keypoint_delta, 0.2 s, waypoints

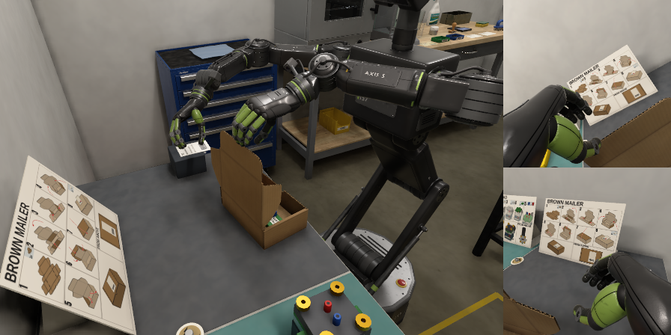R -192 485 863, 21 78 -59, -87 -13 -48, 40, tips 15 21 124, 21 75 125, 4 76 125, -12 77 122, -27 79 109. L -17 371 674, -41 91 -8, 81 40 42, 39, tips 15 -21 124, 21 -75 125, 4 -75 125, -12 -75 121, -28 -77 110. Base. Camera 687, -2 56 83, 100 3 0

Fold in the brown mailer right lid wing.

R477540502515481487521489493t500497500i499500500m500499500r500499500 L502500499502502502495499498t500502500i500500500m500500500r500500500l500500500 B500500500
